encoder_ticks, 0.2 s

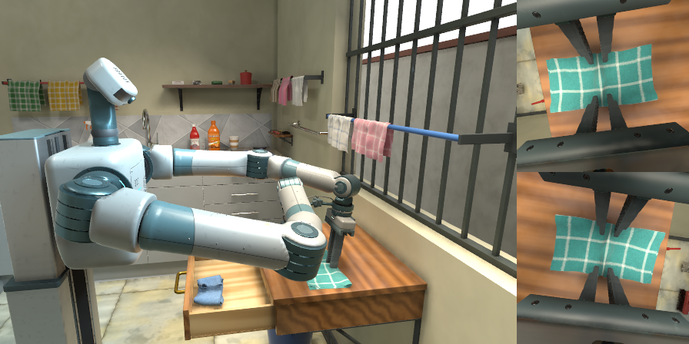R joints 76 12 -82 97 67 -96 83, 603 34 835, 17 0 -99, -1 -100 0, 20. L joints 86 9 -93 60 95 -90 -129, 702 32 835, -14 -1 -99, 0 100 -1, 21. Torso joints 638. Base. Camera 307 -906 1372, 16 96 -23, 99 -16 -1
2918,2181,1118,3153,2814,957,2991,20,3028,2149,994,2728,3124,1026,576,21,638,0,0,2048

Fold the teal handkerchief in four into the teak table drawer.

2916,2181,1117,3151,2813,959,2990,13,3025,2148,993,2724,3123,1027,574,12,638,0,0,2048
